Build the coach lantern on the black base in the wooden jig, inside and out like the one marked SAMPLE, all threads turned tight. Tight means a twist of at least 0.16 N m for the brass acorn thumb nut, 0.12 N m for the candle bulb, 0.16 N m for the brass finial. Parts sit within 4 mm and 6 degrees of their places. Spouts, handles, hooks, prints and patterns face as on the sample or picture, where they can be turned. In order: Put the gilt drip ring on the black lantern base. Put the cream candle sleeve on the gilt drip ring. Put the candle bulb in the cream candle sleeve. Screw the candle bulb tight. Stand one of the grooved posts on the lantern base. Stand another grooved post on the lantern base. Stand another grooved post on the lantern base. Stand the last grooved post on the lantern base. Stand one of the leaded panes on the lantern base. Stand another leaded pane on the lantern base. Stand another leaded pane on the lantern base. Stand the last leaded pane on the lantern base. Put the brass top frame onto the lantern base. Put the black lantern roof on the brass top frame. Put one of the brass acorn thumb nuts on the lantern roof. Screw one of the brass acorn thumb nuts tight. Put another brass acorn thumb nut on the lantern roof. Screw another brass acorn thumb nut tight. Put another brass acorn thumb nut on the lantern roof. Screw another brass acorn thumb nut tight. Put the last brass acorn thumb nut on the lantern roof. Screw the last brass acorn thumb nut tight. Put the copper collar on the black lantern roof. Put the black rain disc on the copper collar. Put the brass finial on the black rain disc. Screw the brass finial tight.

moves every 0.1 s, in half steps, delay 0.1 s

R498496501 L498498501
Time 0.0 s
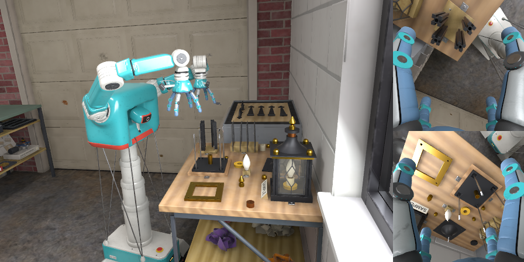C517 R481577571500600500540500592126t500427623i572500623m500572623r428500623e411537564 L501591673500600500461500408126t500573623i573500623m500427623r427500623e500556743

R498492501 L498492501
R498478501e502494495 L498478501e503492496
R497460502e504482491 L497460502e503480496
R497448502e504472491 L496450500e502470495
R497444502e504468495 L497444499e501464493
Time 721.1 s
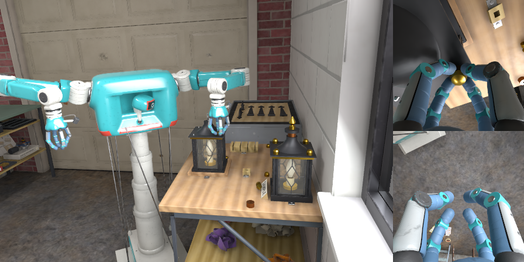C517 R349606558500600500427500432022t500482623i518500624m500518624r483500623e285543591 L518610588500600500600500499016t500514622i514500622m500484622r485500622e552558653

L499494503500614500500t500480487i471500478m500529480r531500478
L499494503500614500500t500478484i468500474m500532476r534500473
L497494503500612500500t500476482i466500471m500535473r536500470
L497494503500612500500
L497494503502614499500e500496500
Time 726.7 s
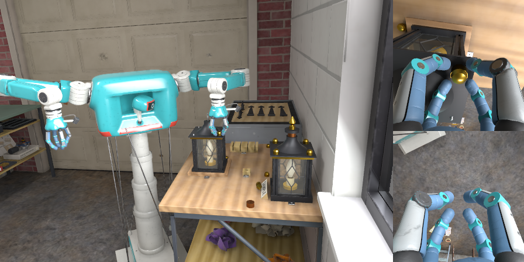C517 R349606558500600500427500432022t500482623i518500624m500518624r483500623e285543591 L518610588500600500572500431033t500523623i523500623m500477623r477500623e552559653

L499496503500388500500e501492504
L500496500498388501500
L500498500499386498500
L498498501500388500500
L498496501500398500500
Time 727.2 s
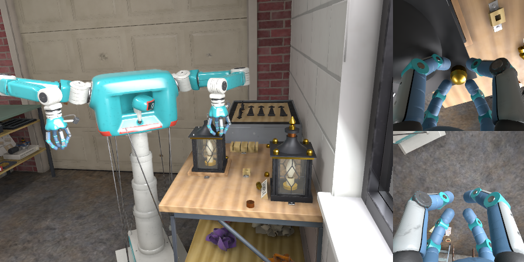C517 R349606558500600500427500432022t500482623i518500624m500518624r483500623e285542591 L518610589500600500596500527033t500523623i523500623m500477623r477500623e552557653

L501496502500414500500
L501498502500448500500
hold
L498498501500496500500
hold
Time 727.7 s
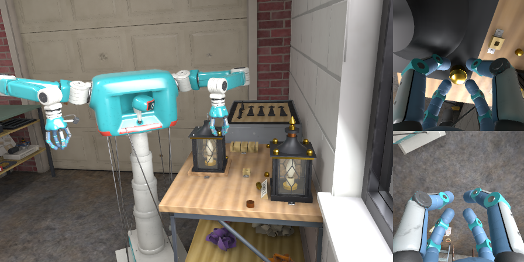C517 R349606558500600500427500432022t500482623i518500624m500518624r483500623e285542591 L518610588500600500570500571033t500523623i523500623m500477623r477500623e552557653

hold
L501496502499502498500t500496500i497500500m500503500r503500500
L501496502500504500500i496500500m500504500r504500500
L499498503500506500500t500495500i496500500m500504500r504500500
Lt500495500i496500500m500504500r504500500
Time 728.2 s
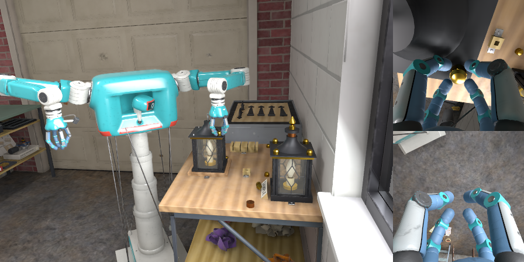C517 R349606558500600500427500432022t500482623i518500624m500518624r483500623e285542591 L518610588500600501571500570027t500519623i521500623m500479623r480500623e552557653

L501498502500504500500t500495500i496500500m500504500r504500500
L501498502500504500500t500495500i496500500m500504500r504500500
L498496501498504501500t500501500i495500500m500505500r505500500
L498498501498508501500t500501500i495500500m500499500r499500500
L498498501500526500500t500498499i499500499m500502499r502500499
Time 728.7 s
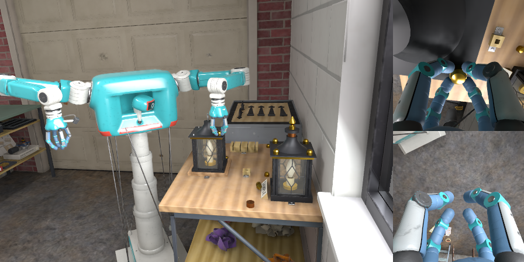C517 R349606558500600500427500432022t500482623i518500624m500518624r483500623e285542591 L518610588500600500574500567020t500516624i516500623m500483624r483500624e552557653

L501498502502548499500t500486494i484500491m500517491r517500491
L500498500500578500500t500478487i473500481m500528481r529500481
L500496500500600500500t500479487i472500481m500529481r530500480
L499494503500610500500r528500481e501498502
L498494501500612500500
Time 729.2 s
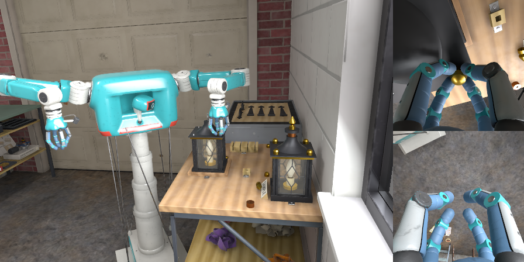C517 R349606558500600500427500432022t500482623i518500624m500518624r483500623e285542591 L518610588500600500600500509015t500513623i514500622m500485622r485500622e552558653

L498494501500614500500i474500482
L499494503501614502500
L499494503501614502500
L497494503500614500500t500479486i472500480m500529480r530500479
L497494503500614500500t500476484i469500477m500532476r533500476
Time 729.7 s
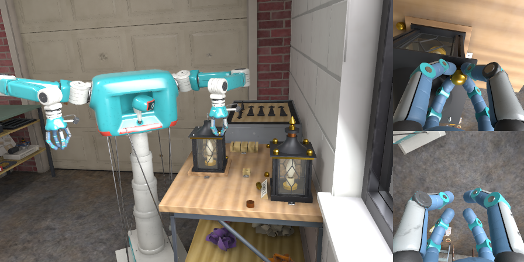C517 R349606558500600500427500432022t500482623i518500624m500518624r483500623e285542591 L519610588500600500558500419015t500513623i514500622m500485622r485500622e552559653

L497494503500614500500t500479486i472500480m500529480r529500479
Re500502500 L497494503500614500500t500476484i469500476m500532476r532500476e500494500
L498494505500614500500t500474481i466500472m500535472r535500472
L499494504502614499500t500473480i465500470m500536470r536500470
L499494504502614499500
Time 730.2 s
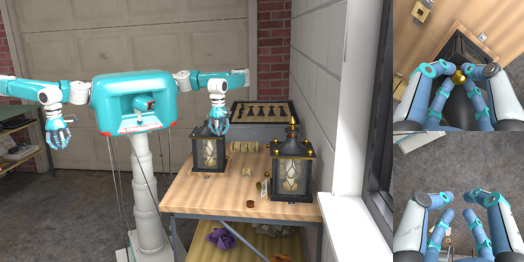C517 R349606558500600500427500432022t500482623i518500624m500518624r483500623e285543591 L518610588500600500459499409015t500513623i513500622m500485622r485500622e552559653

L499492504500614500500i465500471
L499492504500612500500
L499492504500612500500
L499492504502614499500
L501492504500614500500
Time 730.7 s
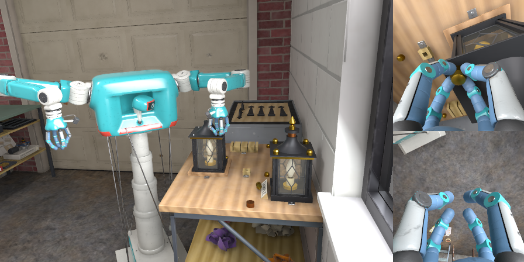C517 R349606558500600500427500432022t500482623i518500624m500518624r483500623e285543591 L518610588500600500401500490014t500513622i513500622m500485622r486500622e552560653

L501492504500612500500
L501492504500612500500
L501492504500614500500
L501492504500614500500
L501492504499614498500e501496502
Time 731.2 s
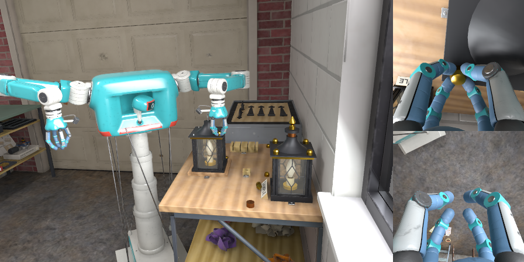C517 R349606558500600500427500432022t500482623i518500624m500518624r483500623e285543591 L518610588499600500441499581014t500513622i513500622m500485622r486500622e552561653

L501492502500614500500e501494502
Re498506501 L501492502500608500500e502494499
L501492502500590500500
L501492502500566500500t500475482i468500475m501534474r534500474
L501492502500536500500t500480488i474500483m501527482r527500482
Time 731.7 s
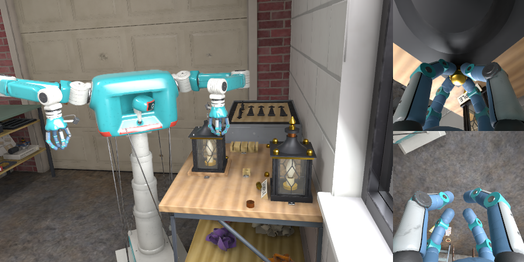C517 R349606558500600500427500432022t500482623i518500624m500518624r483500623e285543591 L518610589500600500530500596014t500513622i513500622m500485622r485500622e552561653

Lt500478485i471500479m501530478r530500478
Lt500475482i468500475m501534473r533500474
Lt500473480i465500471m501536470r536500470
Lt500479486i472500480m501529479r529500479
Lt500492496i489500495m500511495r511500495
L501492502500496500500t500501500i501500500m500499500r499500500
Lt500502500i502500500m500498500r498500500
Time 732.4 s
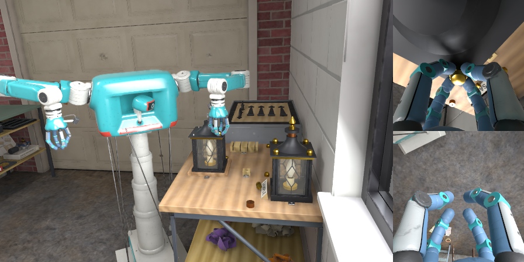C517 R349606558500600500427500432022t500482623i518500624m500518624r483500623e285543591 L518610589500600500539500592016t500514623i514500623m500484623r485500623e552561653

L501494502500494500500t500503500i503500500m500497500r497500500
L499496503500482500500t500504499i503500499m500497499r497500499
L499500503500466500500t500507500i506500500m500494500r494500500
L498500501499434498500m500496500r495500500
L500500500499404498500
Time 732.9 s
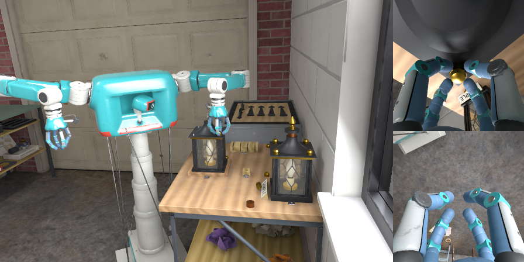C517 R349606558500600500427500432022t500482623i518500624m500518624r483500623e285543591 L518610589500600500519500598028t500521623i520500623m500479623r480500623e552560653

L499498503500390500500m500499500
L499498503500388500500
L499498503498388501500
L500498500498388501500
L501498502500386500500
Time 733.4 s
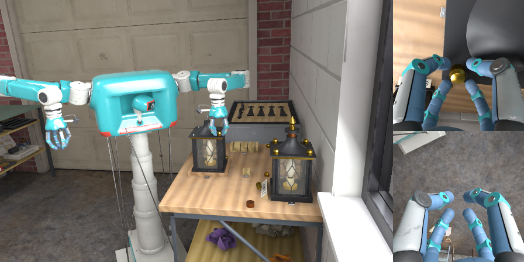C517 R349606558500600500427500432022t500482623i518500624m500518624r483500623e285543591 L518610589500600500427500569032t500523623i523500623m500477623r477500623e552561653

L499496503500386500500e501494502
L499496503499386498500
L500498500499386498500
L498500501500388500500
L499498503500388500500
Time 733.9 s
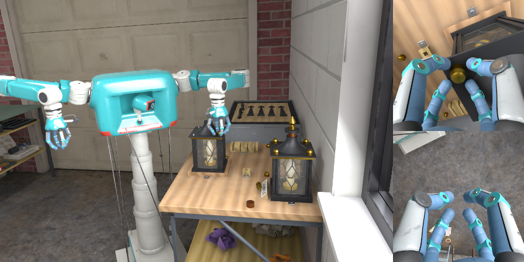C517 R349606558500600500427500432022t500482623i518500624m500518624r483500623e285543591 L518610588500600500404500471033t500523623i523500623m500477623r477500623e552560653

L501496502497386499500
Re500502500 L501496502497386499500e501490502
L498496501500388500500
L498498501500388500500
L500498500500386500500
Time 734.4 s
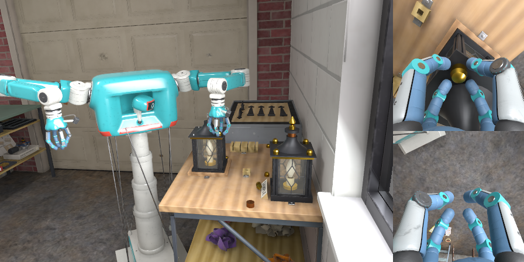C517 R349606558500600500427500432022t500482623i518500624m500518624r483500623e285543591 L518610588500600500476500403033t500523623i523500623m500477623r477500623e552559653

L501498502500386500500
L501496502499386498500
L499496503499386498500
L499496503500386500500
L501498502500388500500
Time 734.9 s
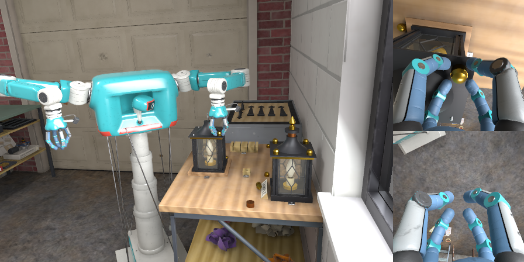C517 R349606558500600500427500432022t500482623i518500624m500518624r483500623e285543591 L518610589500600500572500431033t500523623i523500623m500477623r477500623e552559653

L500498500499388498500e501494502
L498498501499386498500
L499496503500386500500
L501498502498388501500
L500498500498398501500
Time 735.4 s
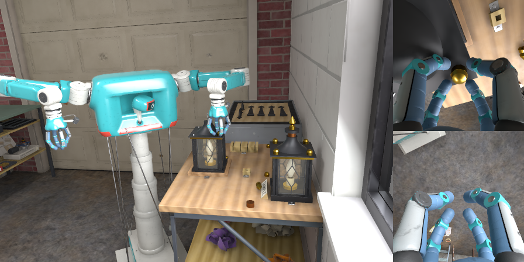C517 R349606558500600500427500432022t500482623i518500624m500518624r483500623e285543591 L518610589500600500596500528033t500523623i523500623m500477623r477500623e552558653

L498498501500414500500
L498496501500450500500
L499498503500482500500
hold
hold
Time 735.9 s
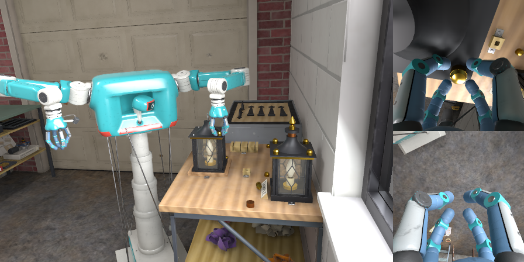C517 R349606558500600500427500432022t500482623i518500624m500518624r483500623e285543591 L518610589500600500570500571033t500523623i523500623m500477623r477500623e552558653

L500496500500502500500t500496500i496500500m500503500r503500500
L500496500500504500500t500495500i495500500m500504500r504500500
L498498501500504500500i495500500
L499498503500504500500t500495500i495500500m500504500r504500500
L501498502500506500500t500495500i495500500m500504500r504500500
Lt500495500i495500500m500504500r504500500
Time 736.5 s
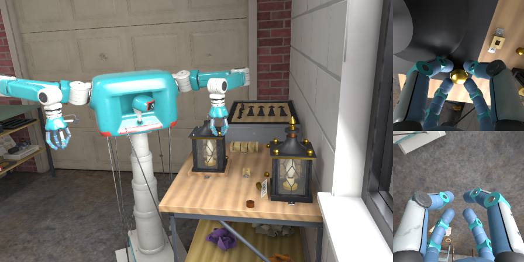C517 R349606558500600500427500432022t500482623i518500624m500518624r483500623e285543591 L518610589500600500572500569024t500518623i518500623m500481623r481500623e552558653

L500496500500504500500t500501500m500499500r505500500
L498498501500512500500t500494497i490500495m500509496r509500496
L498498501500548500500t500483490i475500484m500525486r524500486
L499498503500588500500t500473481i464500470m500535473r535500472e501498502
L499496503500608500500t500478486i470500478m500529480r530500479
